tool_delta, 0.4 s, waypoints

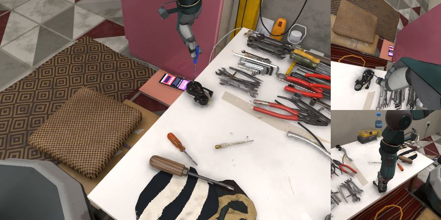R 89 541 675, 41 80 -43, -24 55 80, 0, tips 29 42 123, 18 60 107, 4 48 120. Camera 1086, 0 76 64, 100 0 0

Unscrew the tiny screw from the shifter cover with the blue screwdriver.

R502509497500480469500t494502500i500500500m500499499
